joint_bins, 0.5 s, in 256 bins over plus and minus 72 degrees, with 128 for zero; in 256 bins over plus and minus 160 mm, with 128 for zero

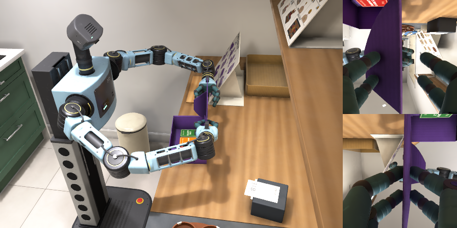R joints 68 36 -61 64 -43 73 12, 581 -74 1032, -3 96 -29, -100 -4 -1, 2, tips 19 0 128, 19 18 129, -19 19 128, -19 0 129. L joints 75 51 -78 80 -28 60 8, 557 106 1032, 6 -96 -29, 100 6 1, 51, tips 18 34 131, 19 -33 131, -19 -39 131, -19 34 131. Torso joints 662. Base. Camera 673 -1121 1838, -19 80 -58, 98 19 -6

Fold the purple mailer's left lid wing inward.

128 128 128 128 128 128 128 0 128 128 128 128 128 128 128 128 128 128 128 128 128 127 128 128 127 128 128 117 128 128 128 128 128 128 128 132 128 128 128 128 128 128 128 128
